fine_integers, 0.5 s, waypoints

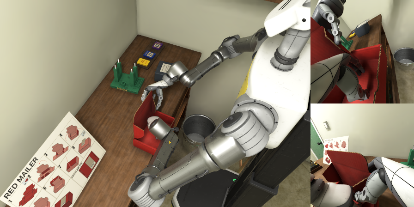R 509 -23 967, -17 68 -71, 97 25 0, 36, tips 13 19 134, 26 72 135, 7 70 135, -11 43 71. L 449 27 838, 0 -1 -100, -63 78 -1, 51, tips 13 -16 134, 25 -83 135, 7 -82 135, -11 -44 71. Base. Camera 155 700 2014, 26 -56 -79, -90 -44 2
50908,-2326,96681,-15028,-19358,-6224,3569,1331,1863,13423,2598,7151,13518,676,6952,13535,-1077,4344,7135,44943,2694,83824,10503,-29601,137,5072,1288,-1561,13360,2528,-8273,13533,653,-8234,13502,-1054,-4391,7056,0,0,0

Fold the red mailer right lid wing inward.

50898,-2099,96584,-15048,-19344,-6224,1989,1472,3307,13179,2452,6399,13425,679,6121,13316,-1076,4344,6990,44926,2901,82992,10564,-29580,163,4984,1290,-1783,13377,2535,-8371,13491,653,-8368,13556,-1053,-4391,7021,2,-1,-3
